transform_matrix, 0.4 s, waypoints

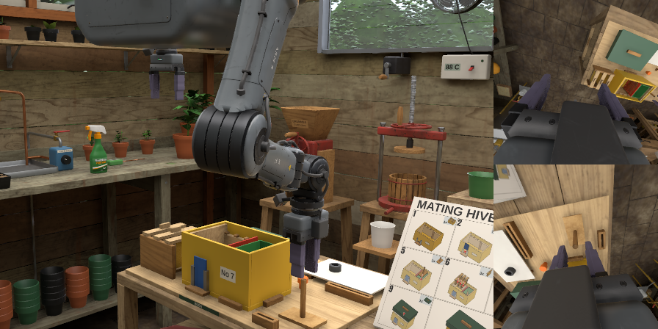R 218 -188 930, 0 1 -100, -100 9 0, 36. L 432 456 1264, 0 0 -100, 0 -100 0, 94. Base. Camera -721 -776 1338, 77 61 -17, 62 -78 1
right matrix: -0.095 -0.995 0.003 0.218 -0.995 0.095 0.005 -0.188 -0.005 -0.003 -1.000 0.930; gripper: 0.036
left matrix: 1.000 0.001 0.000 0.432 0.001 -1.000 0.000 0.456 0.000 0.000 -1.000 1.264; gripper: 0.094
base: 0.000 0.000 0.000

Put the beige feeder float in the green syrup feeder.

right matrix: -0.095 -0.996 -0.003 0.221 -0.996 0.095 -0.002 -0.185 0.002 0.002 -1.000 0.904
